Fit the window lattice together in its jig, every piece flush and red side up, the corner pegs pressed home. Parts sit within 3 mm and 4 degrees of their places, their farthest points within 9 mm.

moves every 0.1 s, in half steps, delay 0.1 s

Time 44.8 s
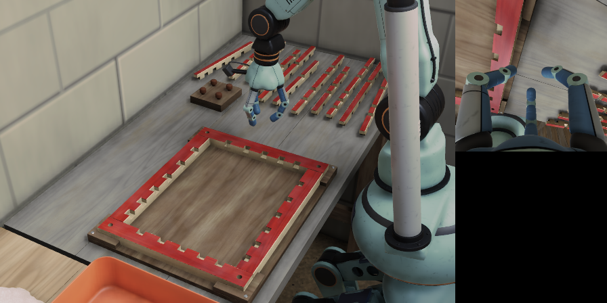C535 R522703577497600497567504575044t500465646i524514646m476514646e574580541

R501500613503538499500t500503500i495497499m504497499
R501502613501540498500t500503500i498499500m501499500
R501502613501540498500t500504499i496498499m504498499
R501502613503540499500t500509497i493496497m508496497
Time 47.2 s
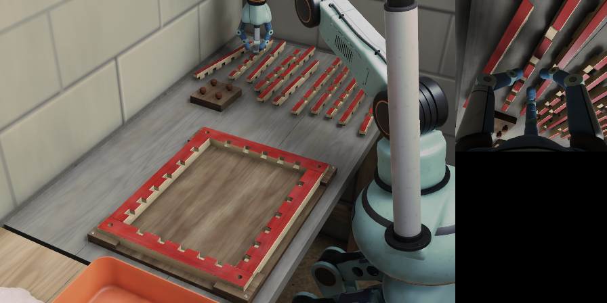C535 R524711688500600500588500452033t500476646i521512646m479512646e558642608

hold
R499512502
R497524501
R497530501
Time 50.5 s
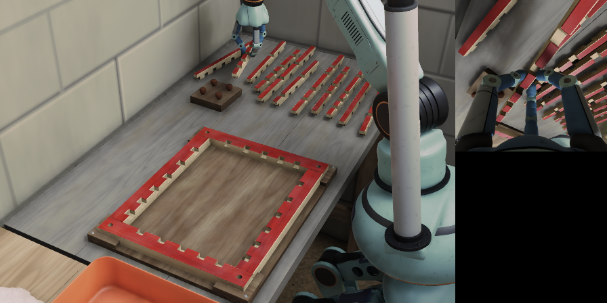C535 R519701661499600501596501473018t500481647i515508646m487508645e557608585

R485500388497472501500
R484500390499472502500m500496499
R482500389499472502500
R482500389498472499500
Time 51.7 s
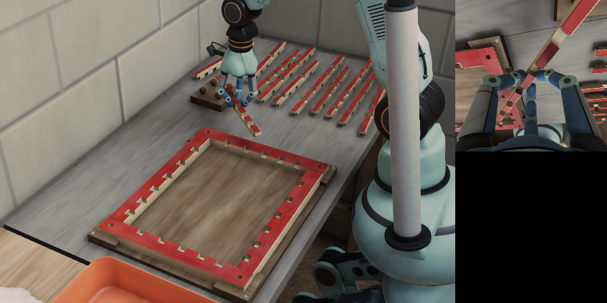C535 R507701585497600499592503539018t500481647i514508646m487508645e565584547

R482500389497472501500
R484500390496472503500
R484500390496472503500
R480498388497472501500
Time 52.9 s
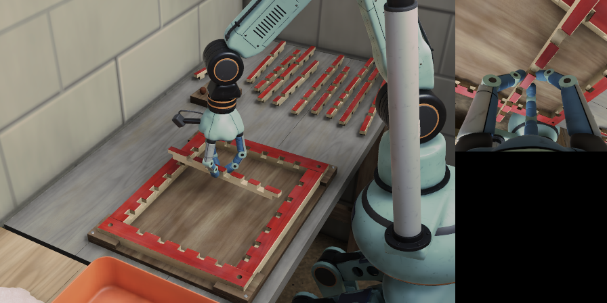C535 R495702516498600495552505585018t500481647i514508646m487508645e562583533

R496520491
R498512499
hold
R500502500
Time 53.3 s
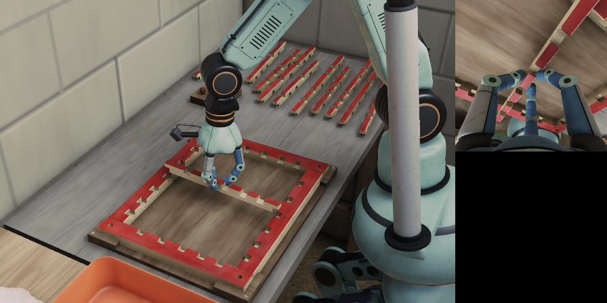C535 R494707513498600494550506587018t500481647i514508646m487508645e558585532

hold
hold
hold
R499502502500498500500
R498506503500494500500
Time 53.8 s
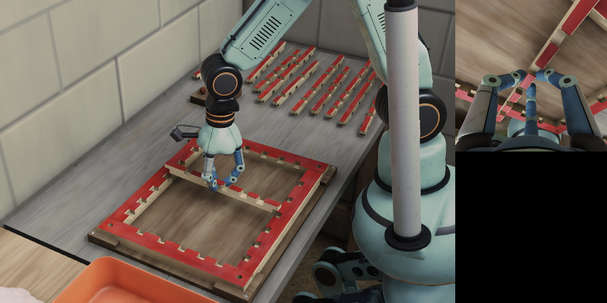C535 R494707513497600494550506587018t500481647i514508646m487508645e558585532

R498510503500494500500
R499512502500494500500
R502512501
R500510500
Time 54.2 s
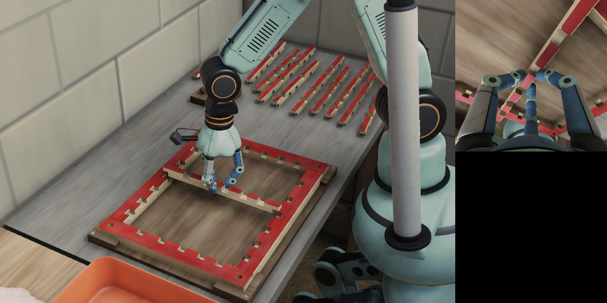C535 R494709513498600494546507589018t500481647i514508646m487508645e556585532

R500510500
R500510500
R500512500
R500512500
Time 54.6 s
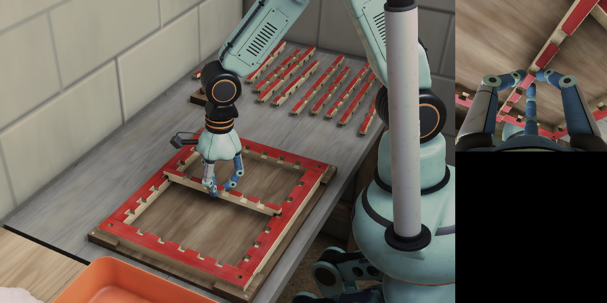C535 R494711513498600494546507589018t500481647i514508646m487508645e555586532

R500512500
R500510500
R500510500
R500512500
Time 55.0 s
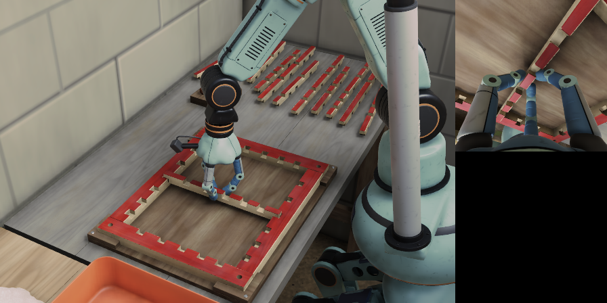C535 R494714513498600494546506589018t500481647i514508646m487508645e553587531

R500512500
R500500500
hold
hold
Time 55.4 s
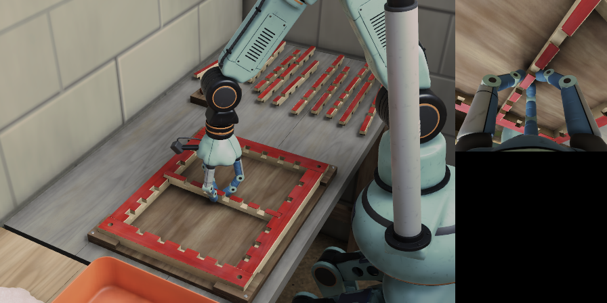C535 R494715513498600494545507589018t500481647i514508646m487508645e553587531

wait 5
R502500501
Rt500509496i497494498
R500502500
hold
R501504503
R501506503
R500508500
R500500500
hold
hold
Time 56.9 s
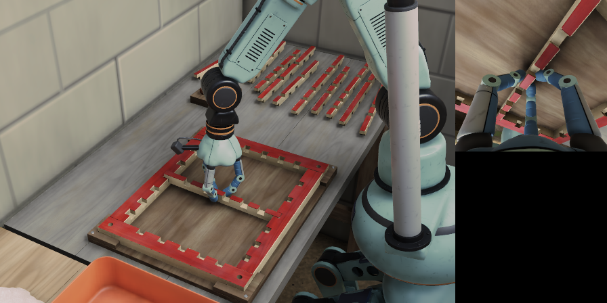C535 R494715514497600494545507589018t500481647i514508646m486508645e553587531

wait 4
R500500500
R499500502500502500500
R501502503
hold
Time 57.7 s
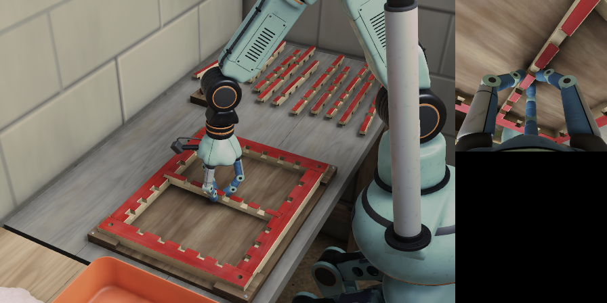C535 R494715514497600494546507588018t500481647i514508646m486508645e553587531

R500502500
R498504499
R500506500
R500508500
R500500500
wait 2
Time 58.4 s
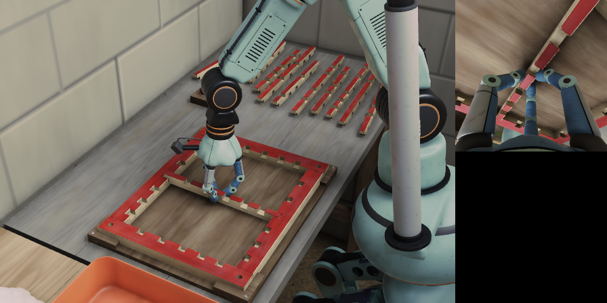C535 R494715514497600494546507588017t500481646i514508645m487507645e553587531

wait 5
R499500502
hold
R497502501
R500504500
R503504499
R500506500
R500508500
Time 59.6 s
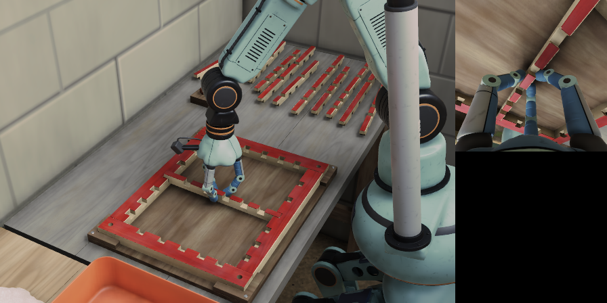C535 R494715514497600494546507588017t500481646i514508646m487508645e553587531

R500500500
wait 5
Rt500508497i498495498
Rt500503499i499498500m500498500
R500500500t500499500i501500500m499500500
Rt500497500i502501500m497501500
Rt500496500i504502500m496502500
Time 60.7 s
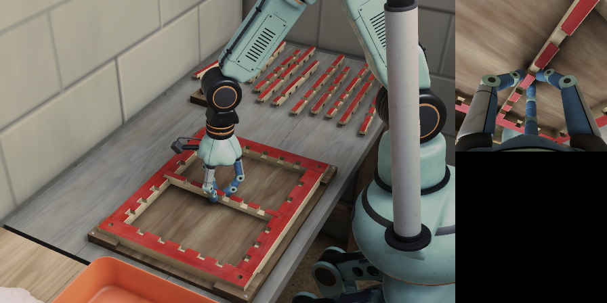C535 R494715514497600494546507588020t500480647i514509646m486508646e553587531

Rm496502500
hold
Ri502501500
Ri502501500m498501500
R499496502m498501501
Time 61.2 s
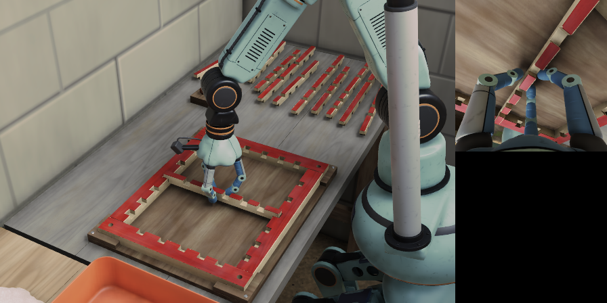C535 R494715514498600494546507588028t500476647i518511646m482510645e553587531

R499492502i502501501m498501501
R502486501501502498500
R500478500
R491478495503502499500
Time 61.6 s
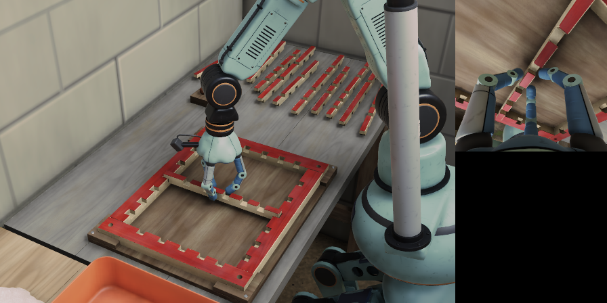C535 R494713514498600494547506588030t500476647i520512647m480511646e554587531

R483480490503504499500
R477488487
R477498487500504500500
R484502491
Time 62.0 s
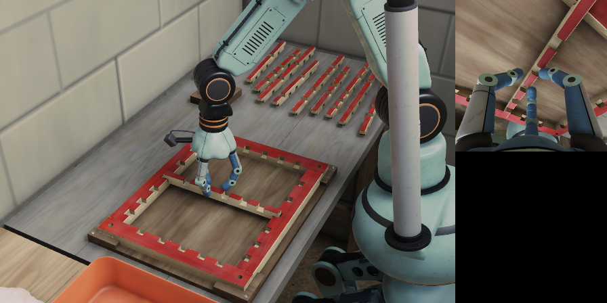C535 R491709512499600496549504587034t500476647i520512647m478515648e554586531

R490502497i501500500m505493498
Rm507491497
Ri502500500m508489496
R495502497m510488496
Ri503500501m511486496
R495502497501500503500m512485495
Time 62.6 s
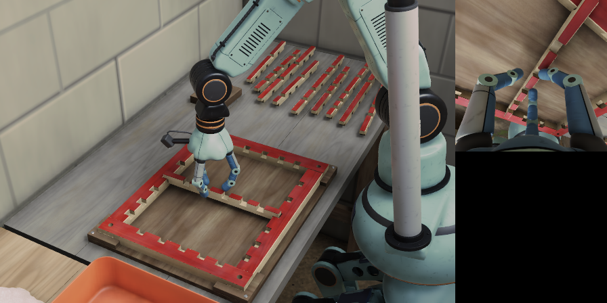C535 R490709512499600496550504587037t500476647i519512646m474519648e552587530

R495504497i503500501m512484494
R493506496499500502500m513483493
R492512498m514482493
R492516498i503501501m514481492
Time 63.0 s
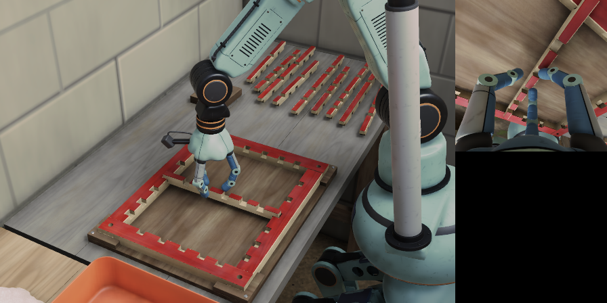C535 R490709512499600496549503587036t500476647i520511646m475518648e552587530

R491520495m515480492
R491524495i504502502m516480491
R489524496i505503503m516479492
Rm517478491
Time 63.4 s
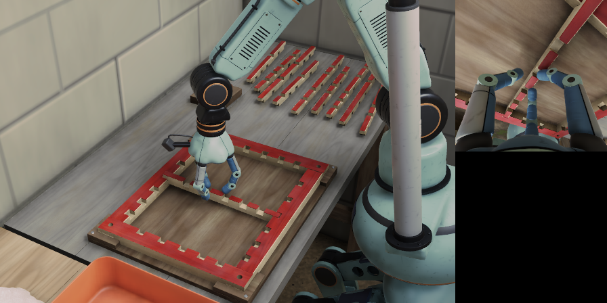C535 R491711512500600497549503587033t500476647i517510645m475517647e551588530

Ri508504504m518478490
Rm519477489
Ri509505504
R493508496499500502500i510506504m520476488
R498498499500500500500i511506505m521475488
R495490502i511507505m521475487
R487484502i509507504
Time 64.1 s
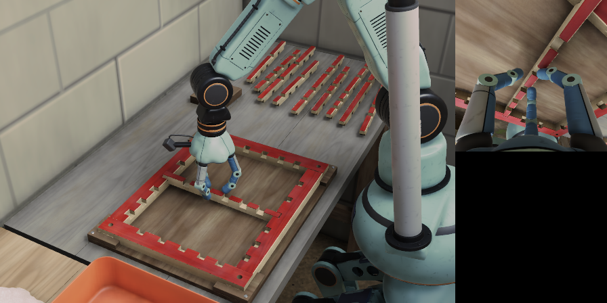C535 R491711512500600497548502588032t500476647i519509645m477515647e552588530

R477490508m509494495
R472496514i497499499m491513507
R462498518i494496497m486517510
R457500519499502502500i493496497m488514507
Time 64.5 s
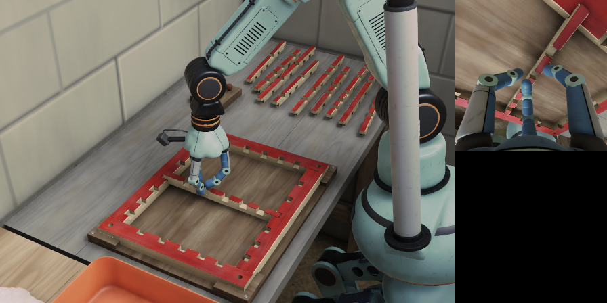C535 R487708513500600497549503587027t500476647i527516650m492497639e551588531

R459502520m493508503
R464502519
R469500515
R475500511
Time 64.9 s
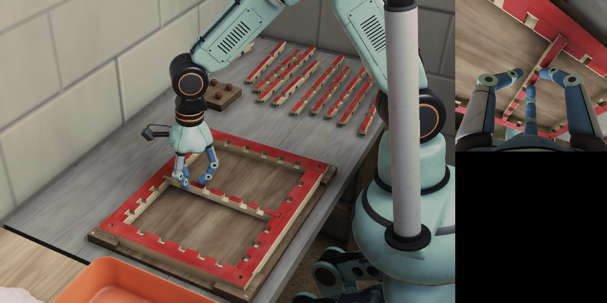C535 R478708518499600496549504587031t500476647i521512647m480511646e546591531

R487506507
R496514503
R498516499
R500516500
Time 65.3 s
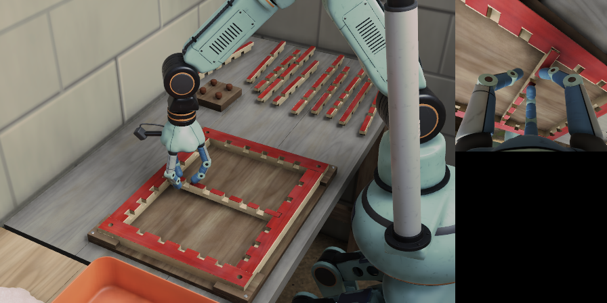C535 R475710519499600496549504587031t500476647i521512647m480512646e543593532

R500514500
R500514500
R501516498
Rm500501501
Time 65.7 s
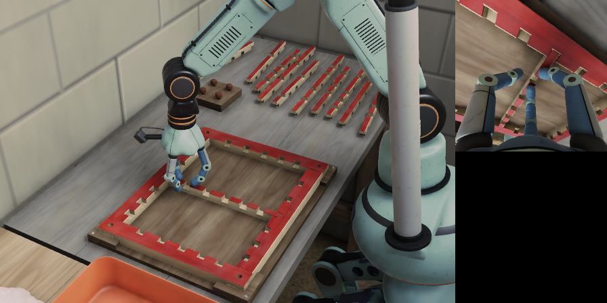C535 R475712520499600497550503587031t500476647i520511646m479511646e542594532

Ri501501501
hold
Ri501501502m500502502
R500506500
R500496500500500500500m499502502
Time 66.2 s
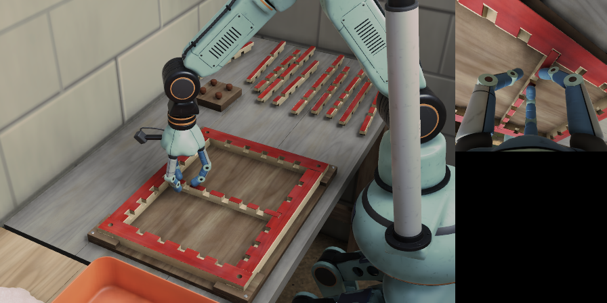C535 R475712519499600497550503587031t500476647i520511646m480511646e542594531

R504476505500498500500
R512454511500496500500
R533456535500488500500m500500499
R555474561500480500500i499500499m500499499
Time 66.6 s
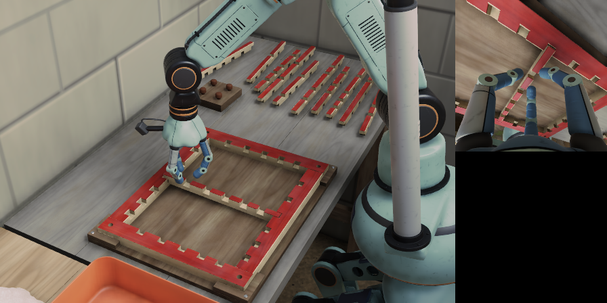C535 R477705521499600497547503588033t500476647i521512648m479513647e546591532

R570490576500474500500
R575496579500472500500
R575500579503472499500
R574500580503470499500
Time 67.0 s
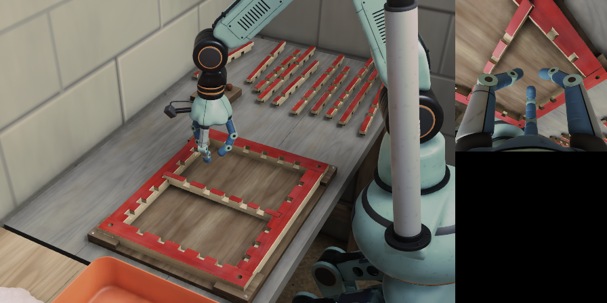C535 R492703537499600497529504595032t500476647i520512647m479512646e558585537

R576500581501470498500
R576500581501470498500
R574500580503470499500
R574500580503470499500
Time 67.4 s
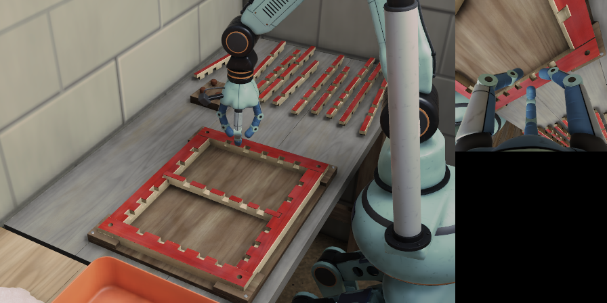C535 R509703555500600497507503600032t500476647i520512647m479512646e569581539

R576500581503470499500
R574500580503470499500
R574500580503470499500
R576502581504470497500
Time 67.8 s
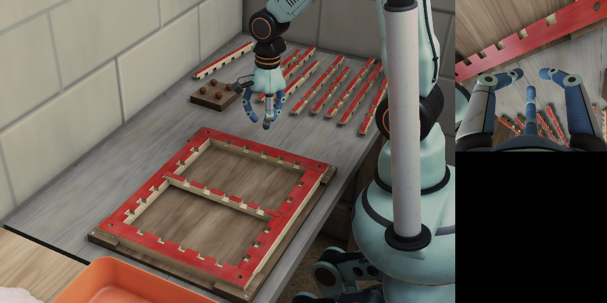C535 R526703572500600497485503599032t500476647i520512647m479512646e577579538

R575500583504470497500
R575500583501470498500
R576500581501470498500
R576500581504470497500
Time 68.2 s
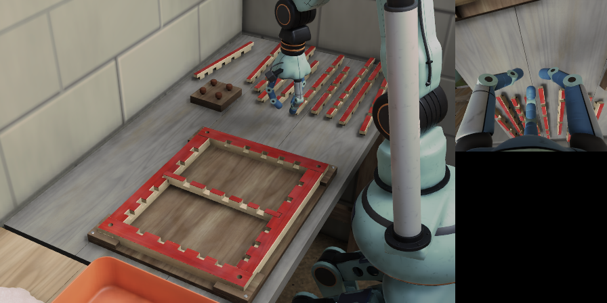C535 R542703589500600497463503593032t500476647i520512647m479512646e578579539

R575500583504470497500
R575500583501472498500
R576502581501472498500
R577500584504470497500
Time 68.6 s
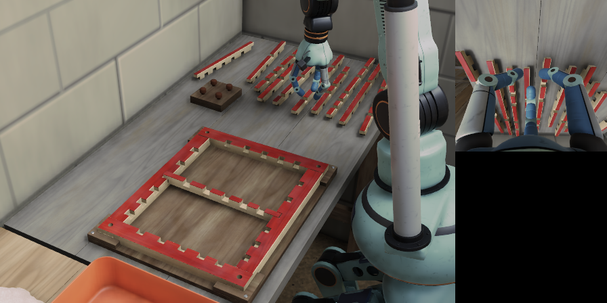C535 R559703606500600497444502583032t500476647i520512647m479512646e577580545

R575500583504470497500
R575500583501470498500
R575502583501470498500
R577502584501470498500
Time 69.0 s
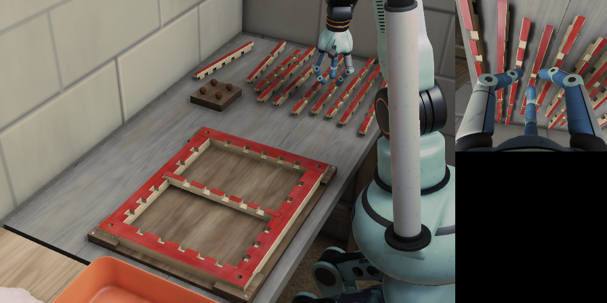C535 R575703623500600498427501568032t500476647i520512647m479512646e578583556

R572504577501472498500
R564510570503474499500
R545524550503482499500
R524536527501490498500
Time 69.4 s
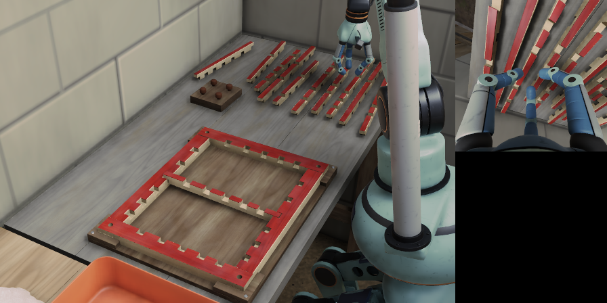C535 R590704639500600499415501552032t500476647i520512647m479512646e582588569

R509532509
R501518503
R498508499
R498506499
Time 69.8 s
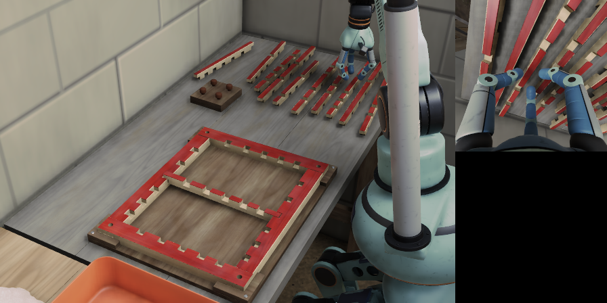C535 R592710641501600499413501550032t500476647i520512647m479512646e583591575

hold
hold
hold
R498510499
R497522498
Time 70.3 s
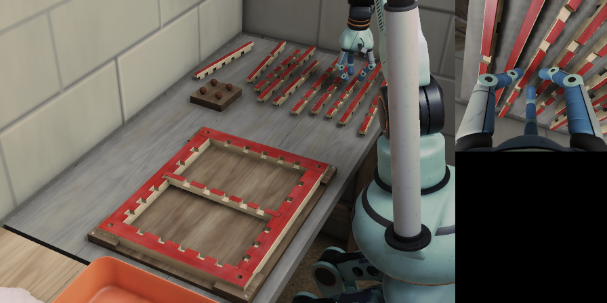C535 R592711641501600499413501550032t500476647i520512647m479512646e583591576

R498528499
R500528500
R500522500
R500516500
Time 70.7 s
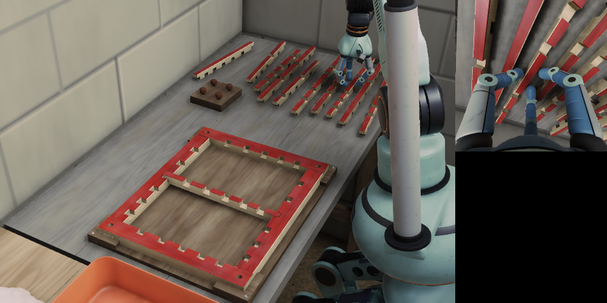C535 R592715640501600499413502550032t500476647i520512647m479512646e582593579

R500510500
hold
hold
hold
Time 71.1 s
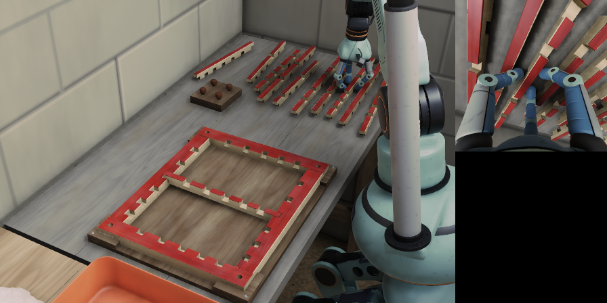C535 R591718640501600499413501550032t500476647i520512647m479512646e582594580

Rt500511500i491494500m510495500
Rt500504499i496498499m504498499
Rt500504500i497498500m503498500
Rm505497499
Rt500501500m504497500
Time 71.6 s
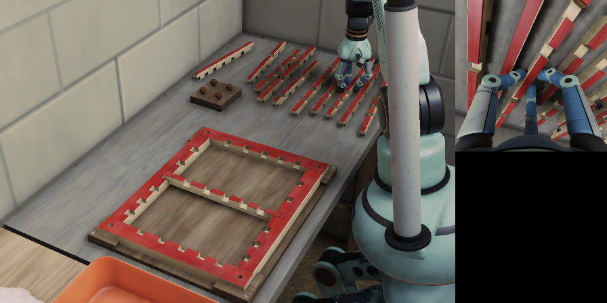C535 R591718640501600499413501550022t500481647i516510647m484510647e582594580

Rt500503498i497498498m502498498
Rt500507497i492495496m505496497
Rt500509496i492495496m506496496
Rt500508497i494495497m506495497
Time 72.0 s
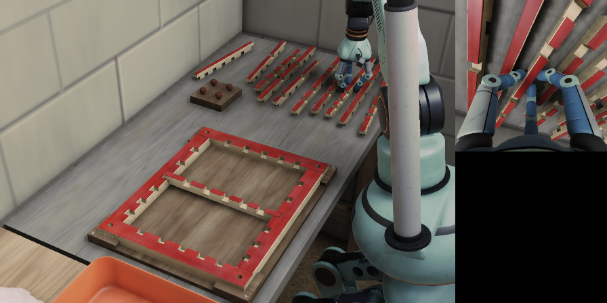C535 R591718640501600499413501550021t500481647i516510646m485509646e582594580

Ri494495497m506495497
hold
hold
R500472500
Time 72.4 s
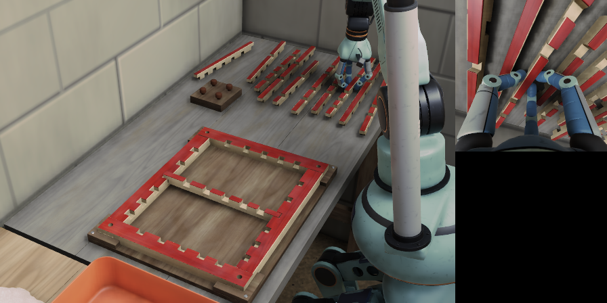C535 R591718640501600499413501550017t500482647i513509645m487509646e582594580

R497442496
R491424483
R480422466
R464446441
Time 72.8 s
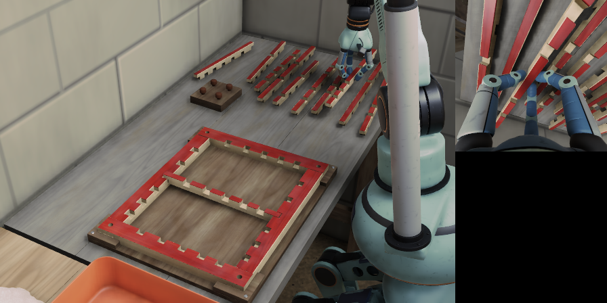C535 R591708639501600499413501550017t500482647i512509645m487509645e582590573

R450474417
R444494407498498499500i499495499m501495499
R444500407
R444500407498500499500i501495499m499495499
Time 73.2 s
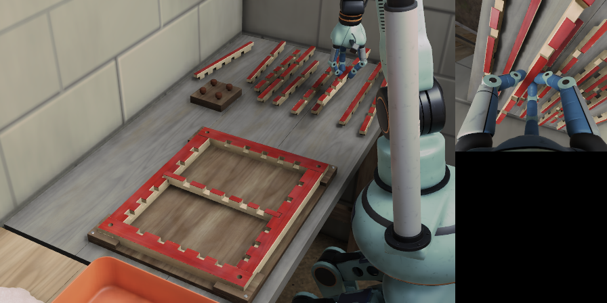C535 R581700623502600499413502550013t500482647i509509644m490508645e579583556

R443500406
R441500405498500499500i502494499m499495499
R443502406497500498500
R443502409
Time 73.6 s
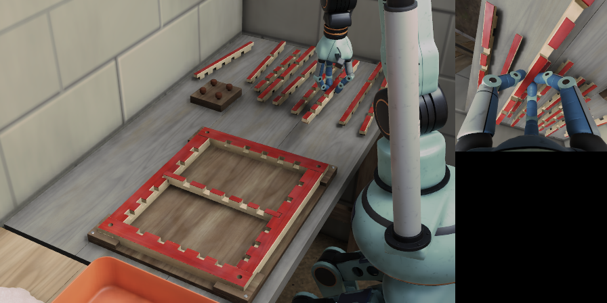C535 R570700605503600499413503550014t500481647i509508644m490508644e579579540

R444500407i498497499m502497499
R442500403497500501500
R441500405
R442500408
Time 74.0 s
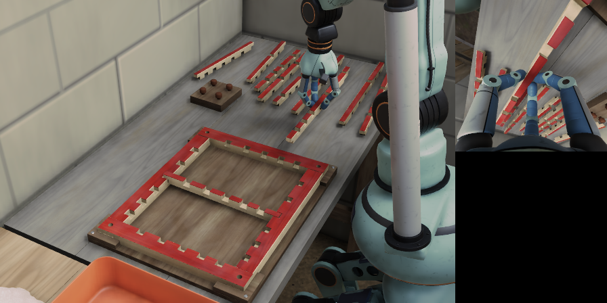C535 R556701583504600499413504550013t500482647i509508644m490509644e585577530

R443500406496500500500
R442500403
R443500406i499495499m501495498
R441500405497500501500
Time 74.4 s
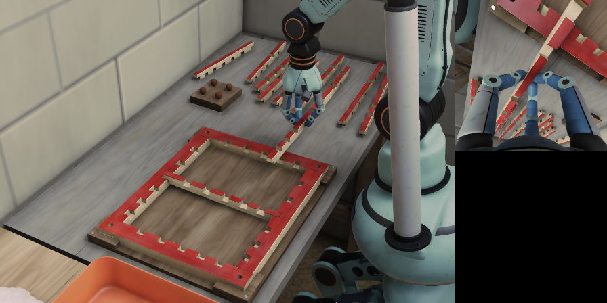C535 R544701563506600498413506549013t500482647i509509644m490509645e591576529

R441500405497500498500
R441500405
R441502405
R442502403
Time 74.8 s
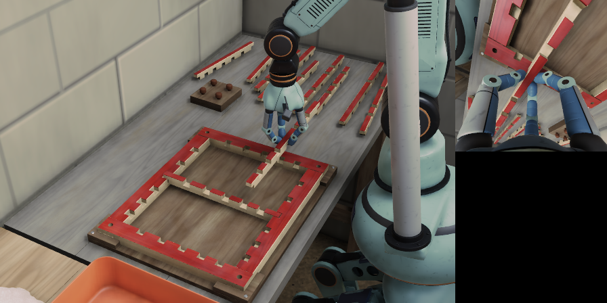C535 R531700543507600498413507549013t500482647i509508644m490508644e589577534

R442500403496500500500
R441500405
R441500405
R445502410497500498500
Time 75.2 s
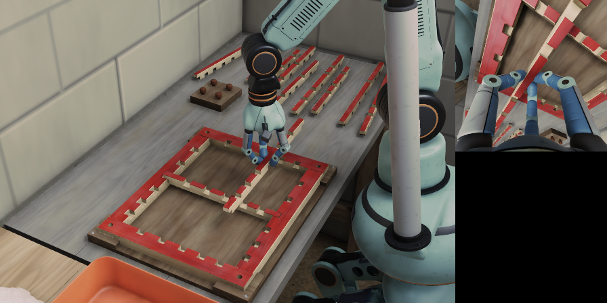C535 R519701522507600498413508549013t500482647i509508644m490508644e577579535

R453508421
R465518444
R477526467
R488522484
